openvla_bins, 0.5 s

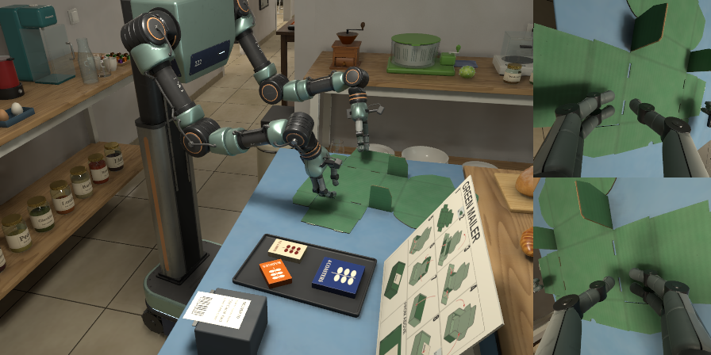R 189 27 1324, 46 63 62, -48 77 -42, 20, tips 0 -19 146, 12 18 147, -12 18 147. L 324 -104 1553, 9 100 -1, -32 2 -95, 20, tips 0 19 146, 12 -18 147, -12 -18 147. Base. Camera 734, -3 -88 -48

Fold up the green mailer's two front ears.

56 140 140 143 95 145 41 128 128 128 128 128 128 128 128 128 82 115 184 143 131 164 40 128 128 128 128 128 128 128 128 128 128 128 128
